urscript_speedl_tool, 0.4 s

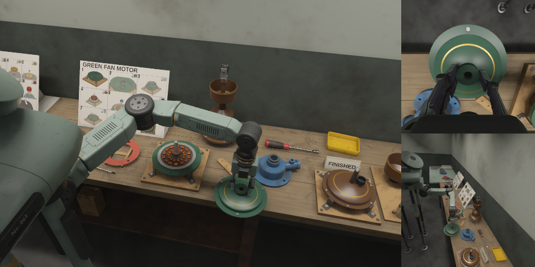R 153 873 726, 0 100 0, -98 0 22, 46. Base. Camera 934, 0 65 76, 100 -1 0

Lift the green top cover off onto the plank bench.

speedl(in_tool([0.000, 0.002, 0.029, 0.00, 0.00, 0.00]), a=5)
rq_move(177)
set_base([0.000, 0.000, 0.000])
